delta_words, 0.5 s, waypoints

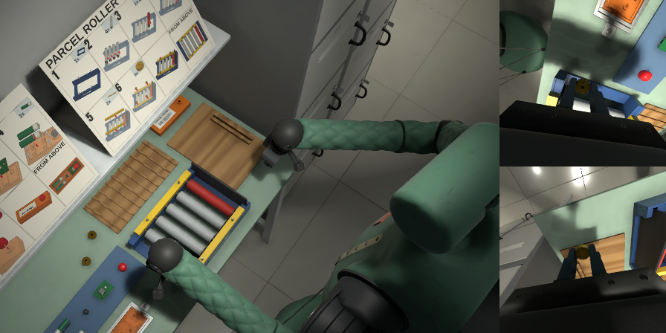R 150 1637 793, -14 99 10, -62 -1 -78, 23. L -142 1668 432, -2 100 1, -90 -2 44, 24. Base. Camera 1742, 5 90 42, 100 -5 0

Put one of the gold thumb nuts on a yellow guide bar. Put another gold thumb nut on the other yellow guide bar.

R left 60 up 22 near 79 tipaway 2 ccw 25 tipleft 1 close 9 L left 69 up 29 away 122 tipaway 3 tipleft 4 close 10 B500500500
